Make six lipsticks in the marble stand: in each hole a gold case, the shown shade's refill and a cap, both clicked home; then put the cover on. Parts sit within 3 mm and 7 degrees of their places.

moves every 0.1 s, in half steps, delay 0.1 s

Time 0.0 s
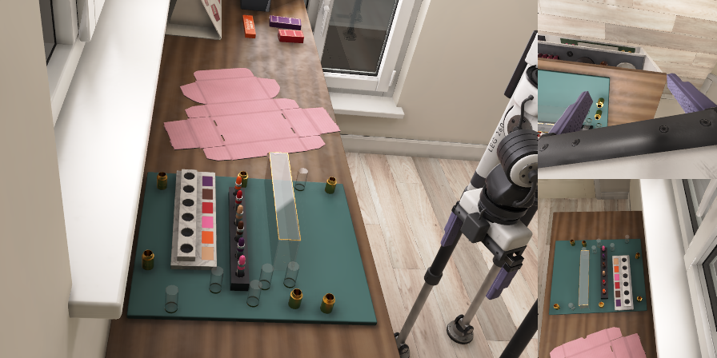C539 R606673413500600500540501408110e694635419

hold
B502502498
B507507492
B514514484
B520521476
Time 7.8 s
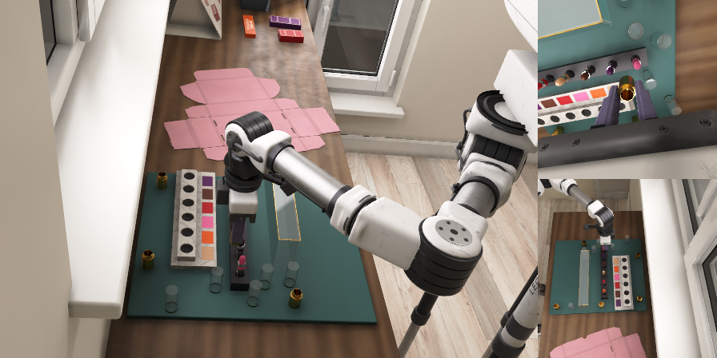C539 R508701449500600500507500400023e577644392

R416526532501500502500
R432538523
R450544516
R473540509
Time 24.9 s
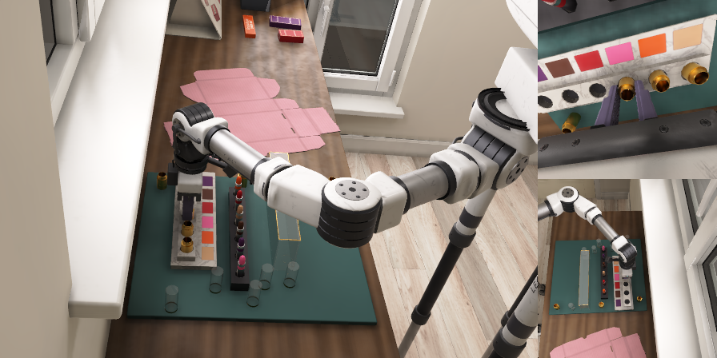C539 R485720479500600500507500400023e551652418

R500502500
hold
hold
R500502500500500500513
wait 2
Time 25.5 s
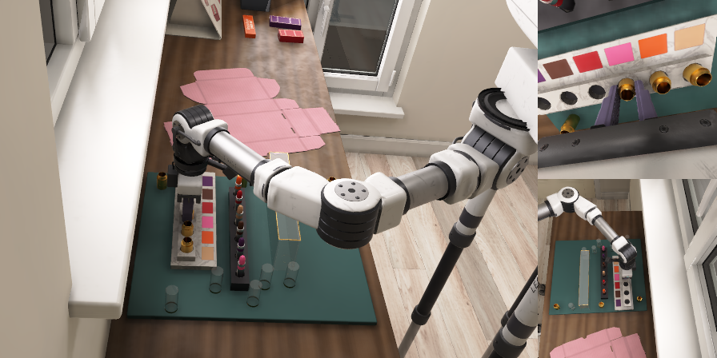C539 R485721479500600500507500400023e551653418

hold
hold
hold
R500492500
R500480500
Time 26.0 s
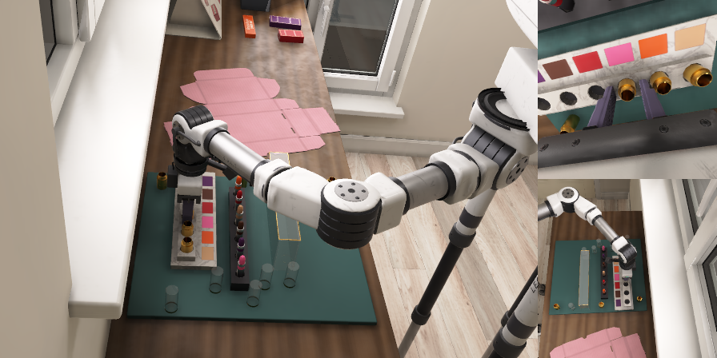C539 R485721479500600500507500400036e551653418

R502460499
R503440501
R514430507
R533434517
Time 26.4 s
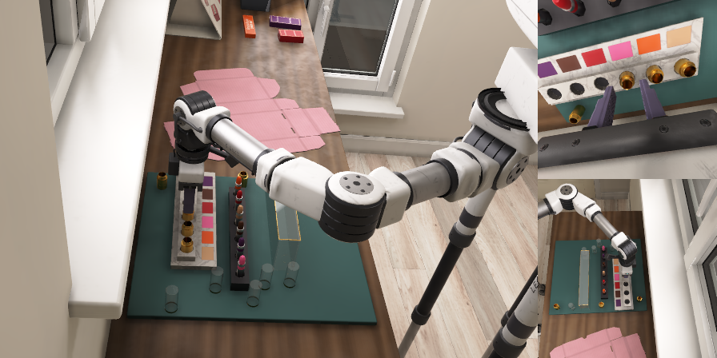C539 R486713479500600500507500400036e551648418

R554450528
R571468538
R586484543
R592492547
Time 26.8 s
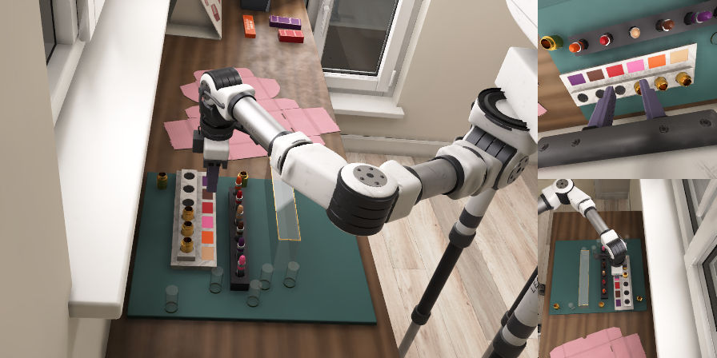C539 R499701486499600500507500400036e553642415

R595498548
R596502550
R596502550
R596502550
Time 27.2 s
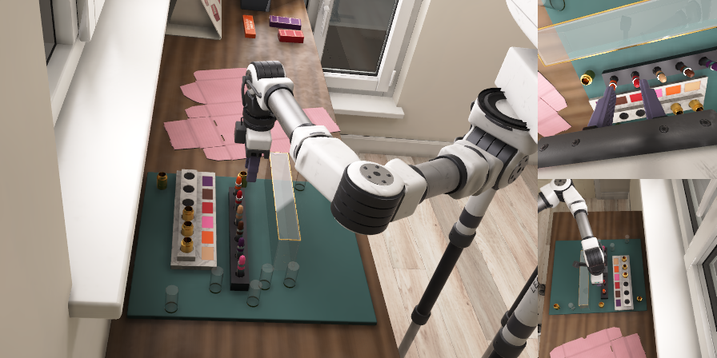C539 R519701497499600499507500400036e555640414

R595502548
R593504549e483504522
R594506551
R596510550500500500500
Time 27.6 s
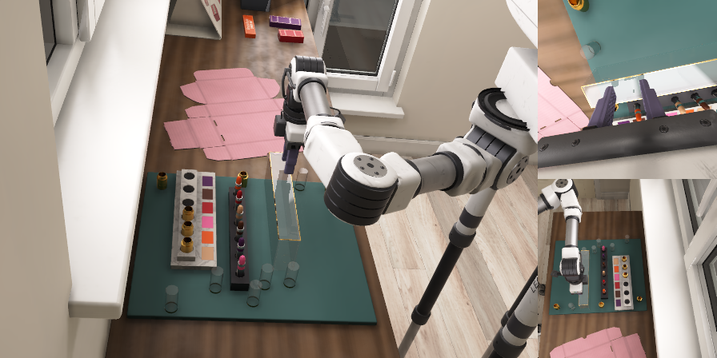C539 R540701507499600500507500400036e552639417

R593514549
R590520548
R579528541502500499500
R565538532
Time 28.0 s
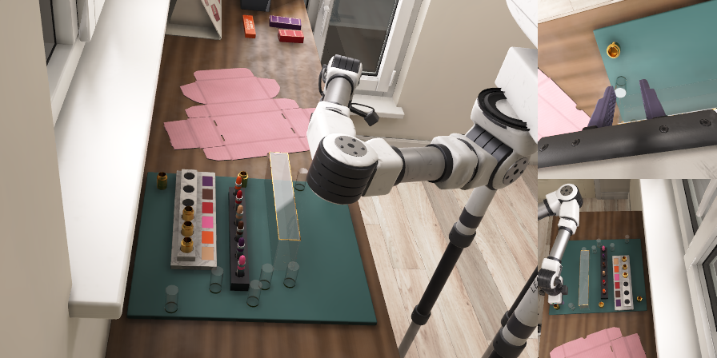C539 R560705518499600499507499400036e546638428

R543540521
R520536511
R506524504
hold
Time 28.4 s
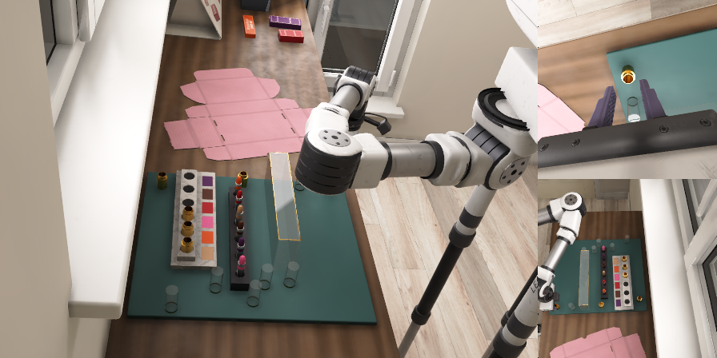C539 R568713521499600500507500400036e542642436

R500502500
hold
hold
R501510497
R502522495
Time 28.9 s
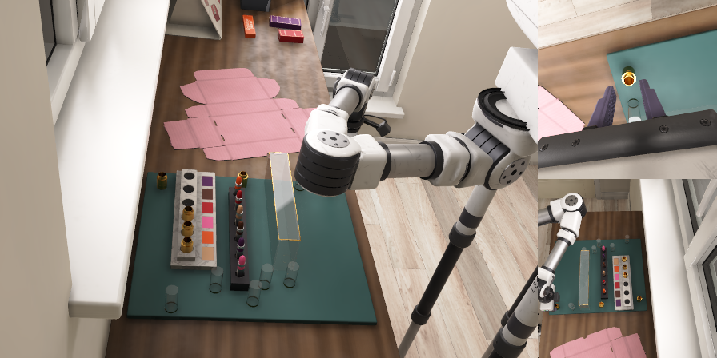C539 R568714522499600500507500400036e542642436

R500532496
R499536498
R500532500
R500524500
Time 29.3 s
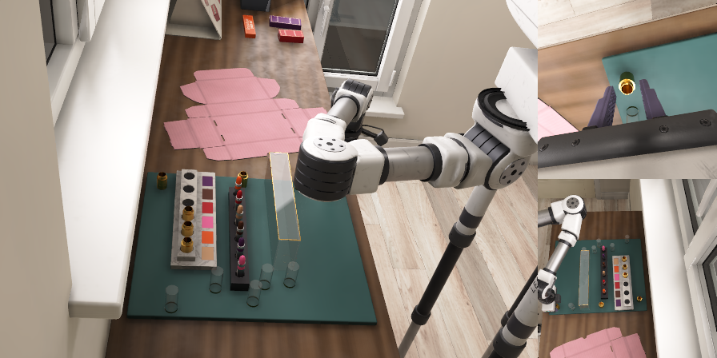C539 R568721521500600500507500400036e542645436

R500516500
R500508500
R500504500
hold
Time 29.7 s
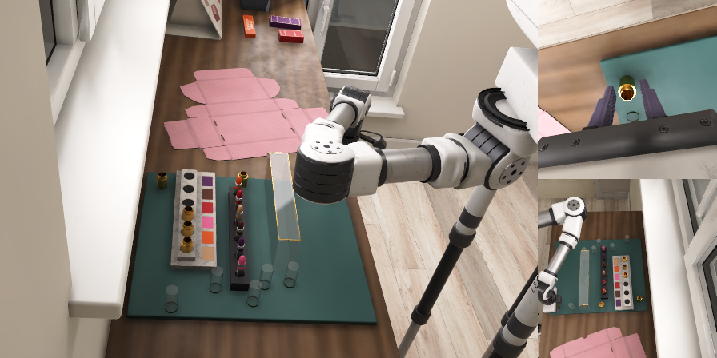C539 R568723521499600500507500400036e541647437

hold
R500500500500500500464
hold
hold
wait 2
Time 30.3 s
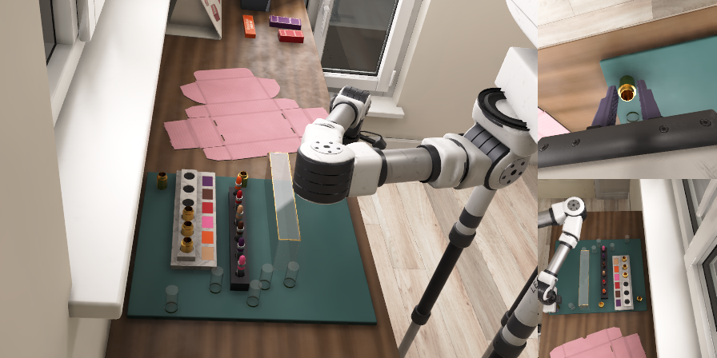C539 R568724521499600500507500400023e541647437

hold
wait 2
R500488500
R500472500
R495450498
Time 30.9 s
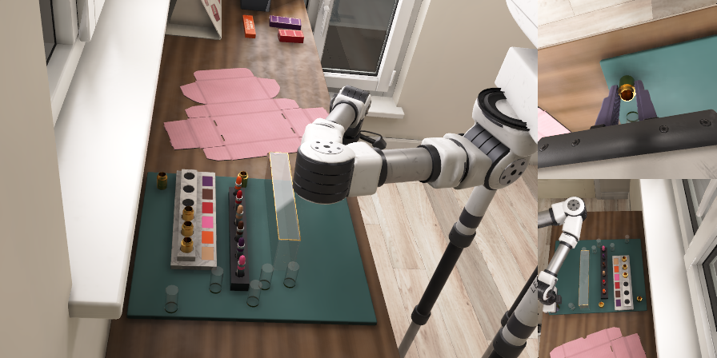C539 R568723521499600500507500400022e541647436

R487432494
R475426491e514468477
R462430485
R449440480
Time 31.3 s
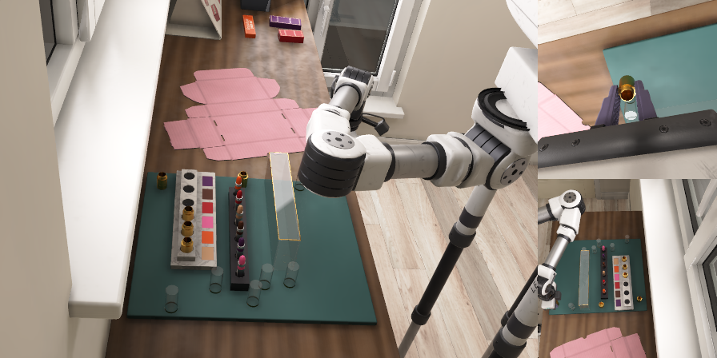C539 R566712520499600500507500400022e543640433

R436452476
R425462474
R415468470
R407476466
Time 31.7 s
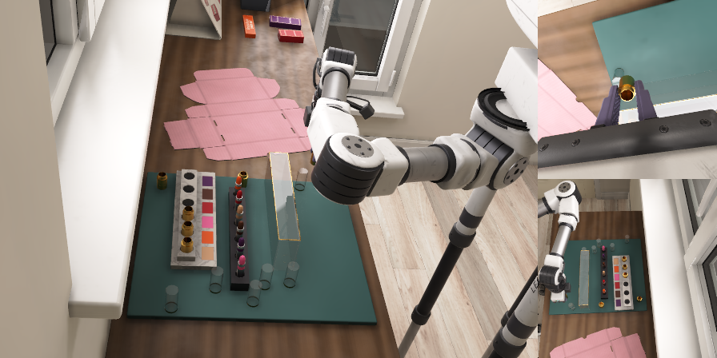C539 R552699515500600500507500400022e548636425

R404484465
R404492465
R404496465
R404500465
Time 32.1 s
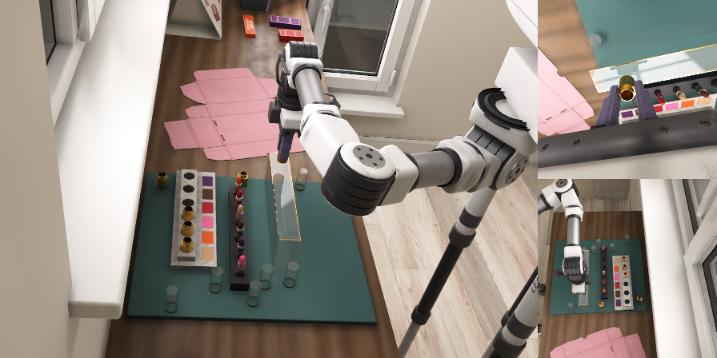C539 R531695507500600500507500400022e551637420

R404504465
R404510465500500500500
R405514467
R409520467
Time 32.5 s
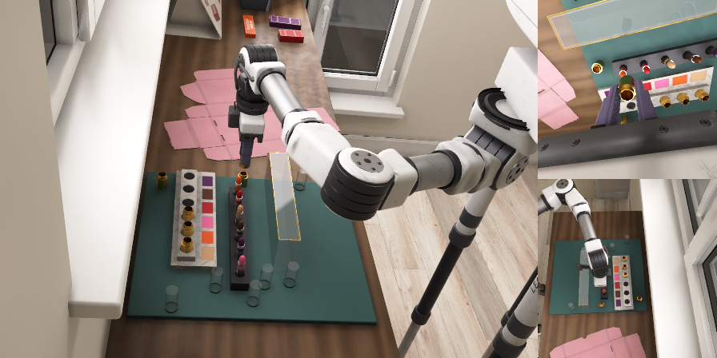C539 R510696500500600500507500400022e551639419

R415526472
R426536476
R438544480
R455552486
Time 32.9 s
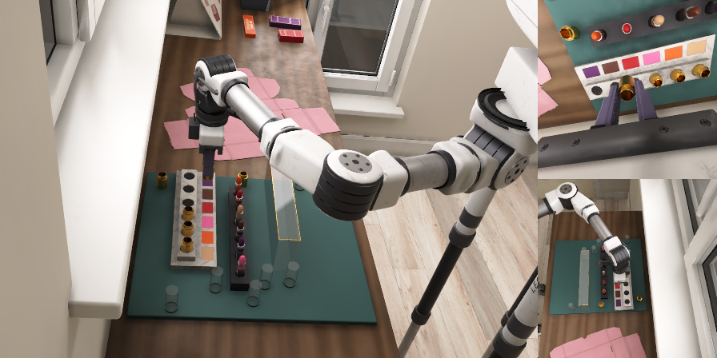C539 R492701493500600500507500400022e548643423

R470556490
R485548495
R495534498
R498516501
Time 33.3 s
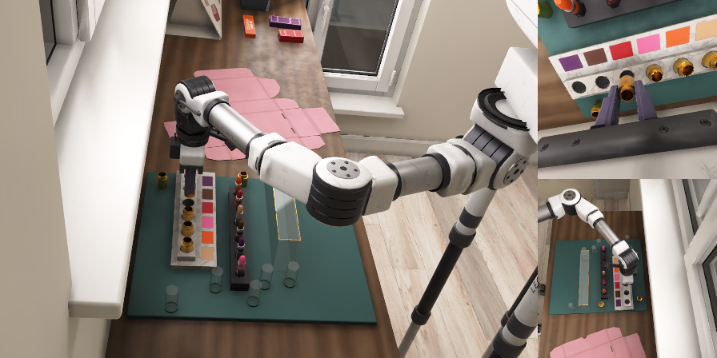C539 R485713491500600500507500400022e546648425

hold
hold
hold
R502506499
R502512499
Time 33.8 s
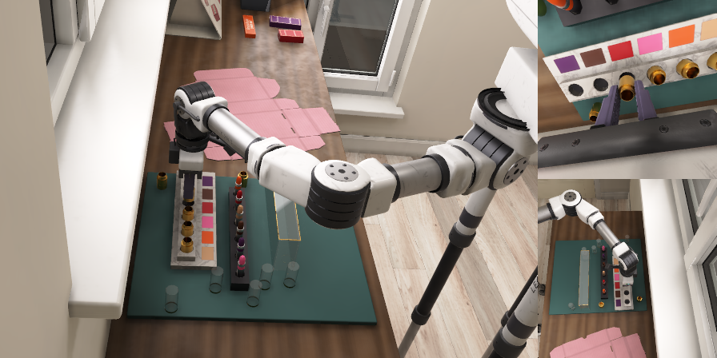C539 R484715491499600500507500400022e546649425

R500514500
R500514500
R500516500
R500518500
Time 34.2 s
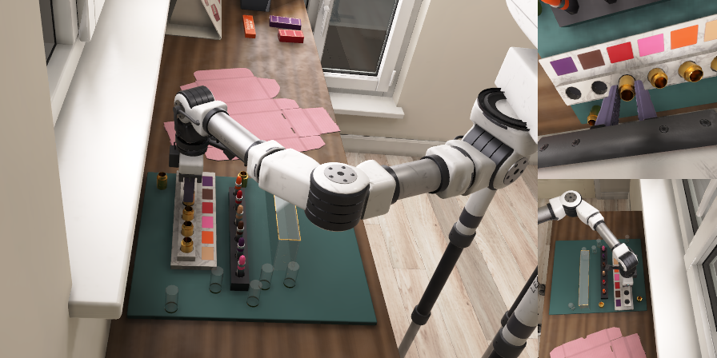C539 R485717491499600500507500400022e546651425

R500518500
R500514500
hold
hold
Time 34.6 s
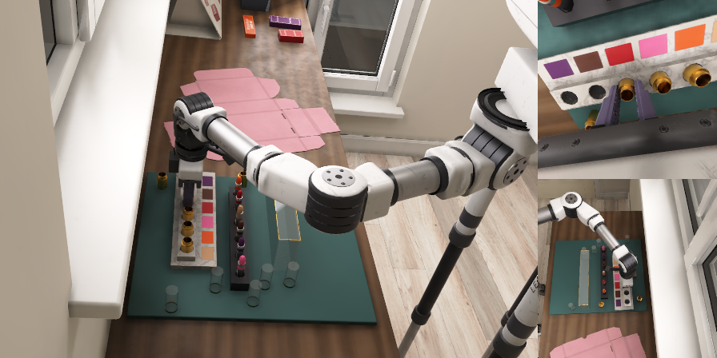C539 R485721491499600500507500400022e546652425

R500504500500500500514
hold
hold
hold
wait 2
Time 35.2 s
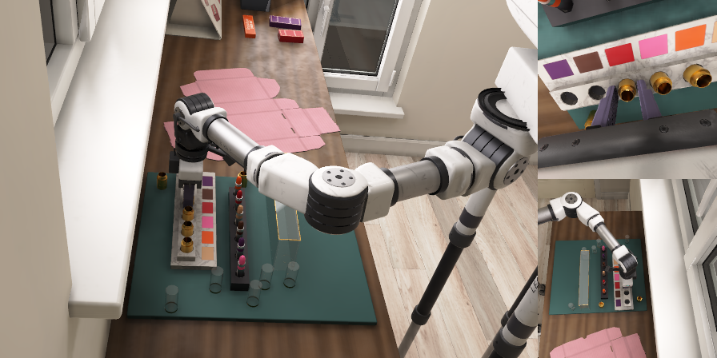C539 R485721491499600500507500400036e546653425

R500498500
R500486500
R500470500
R503448501500494500500
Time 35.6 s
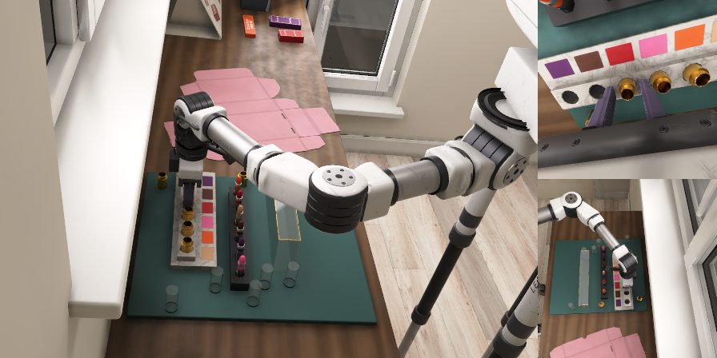C539 R485719491499600500507500400036e546652425

R507430506500486500500
R520434518500478500500
R534450532500470500500e501478502
R548474545500464500500
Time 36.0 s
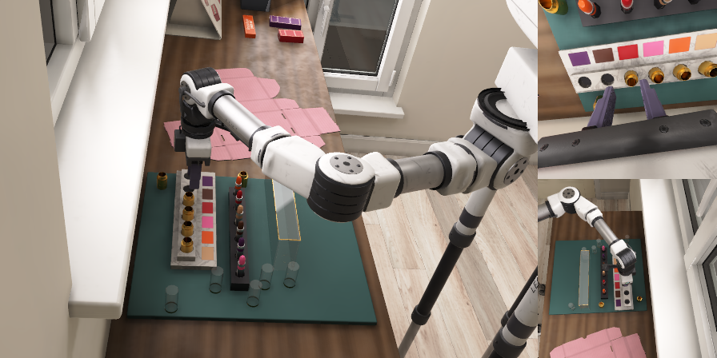C539 R487707492499600500517500401036e547645425

R558490552500462500500
R561500555500462500500
R561504555502460499500
R561508555502460499500
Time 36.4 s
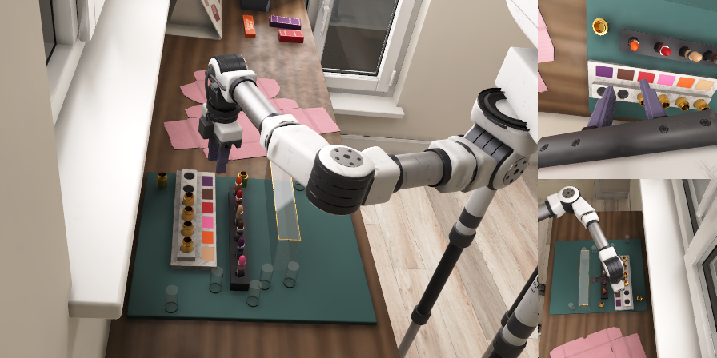C539 R500704504499600500546500411036e546643427

R560512553500462500500
R554524547500464500500
R544536540502466499500
R527538524502476499500
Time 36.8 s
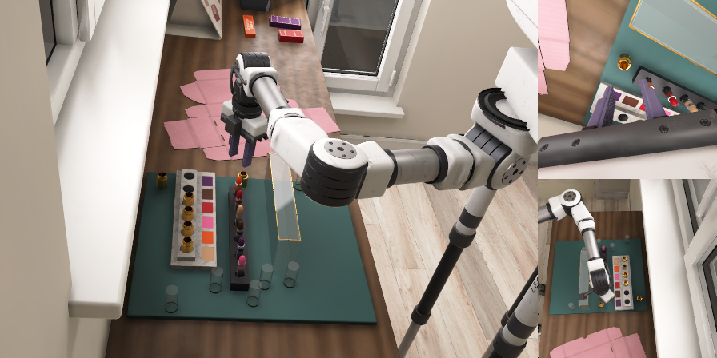C539 R512708515499600500569501428036e544643431

R510532509500488500500
R501518504500496500500
hold
hold
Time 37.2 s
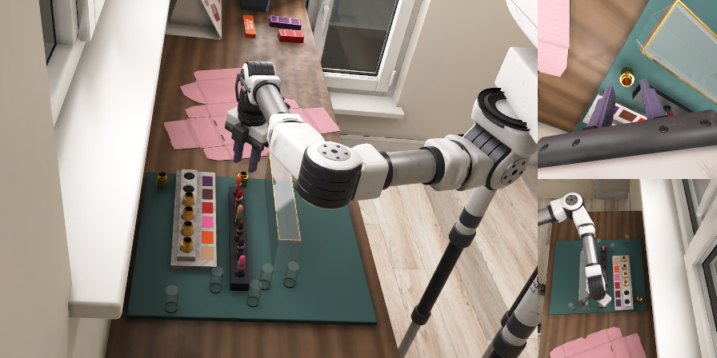C539 R515713518499600500575501434036e543646433

hold
R499512498
R500524500
R500532500
R500536500
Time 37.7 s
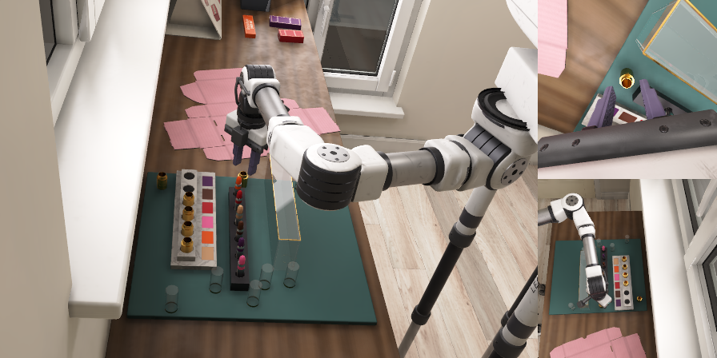C539 R514716518499600500575501434036e543647433

R500532500
R498524501
R500516500
R500510500
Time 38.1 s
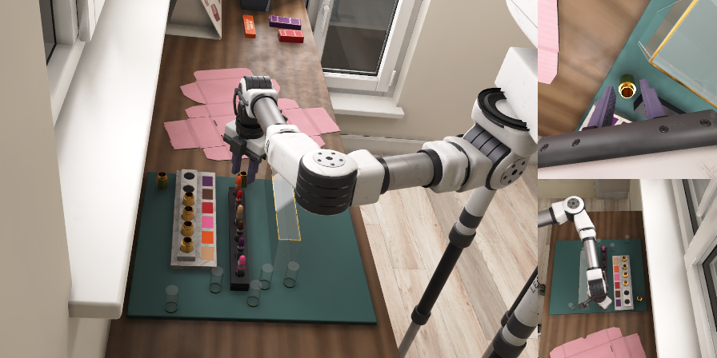C539 R514722518499600500575501434036e543650433

hold
hold
R500500500500498500464
hold
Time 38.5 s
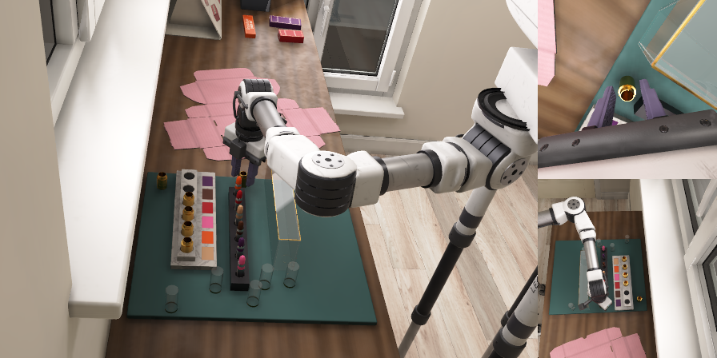C539 R514724518499600500575501434036e543651433

hold
hold
hold
hold
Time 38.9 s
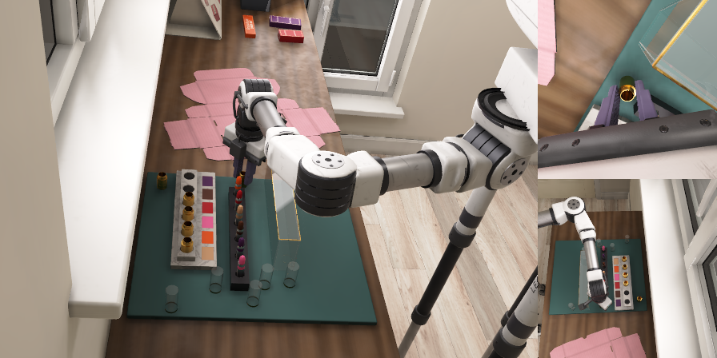C539 R514724518499600500576500435023e543651433

hold
hold
R499486498500502500500
R497472497500506500500
R486460493500518500500
